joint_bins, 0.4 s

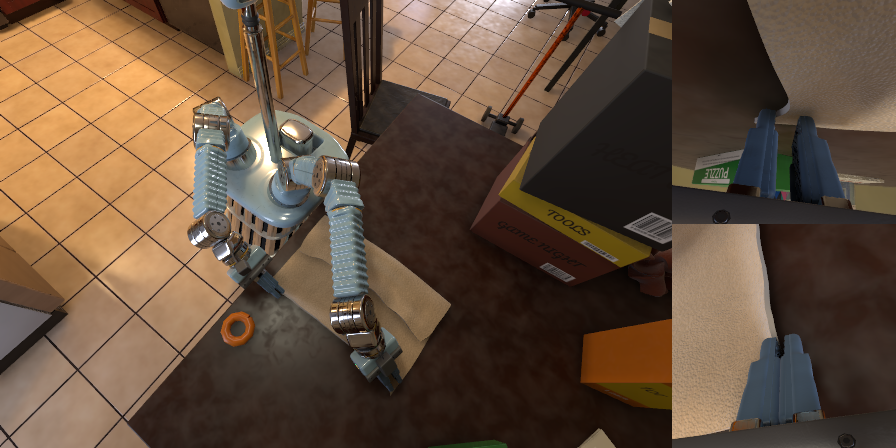R joints -66 67 -31 44 58 56 125, 417 446 21, -3 78 -63, 100 -2 -7, 4. L joints 56 19 17 65 -52 52 47, 411 785 21, 13 66 -74, -97 24 5, 16. Torso joints 255. Camera 514 657 795, -39 -24 -89, -60 80 5

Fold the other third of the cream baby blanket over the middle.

128 128 128 128 128 128 128 0 129 128 128 127 129 128 127 0 128
